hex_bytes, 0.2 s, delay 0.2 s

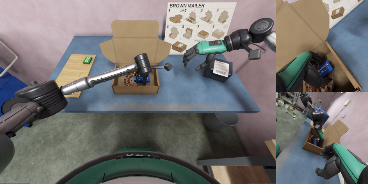R 250 353 378, -20 98 4, -94 -20 28, 42, tips 14 18 124, 21 76 125, 4 75 125, -13 76 121, -27 77 109. L 32 471 408, -1 100 0, 0 0 -100, 54, tips 15 -13 124, 21 -82 125, 4 -81 125, -13 -80 122, -27 -81 110. Base. Head 0 52. Camera 1335, 0 83 55, 100 0 0

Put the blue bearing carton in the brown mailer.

8008008008008008008E38008008008008008008008008008008008008008008007FF7FF79F8008008006AA800800800800800800800800800800800800800800800800800800800800
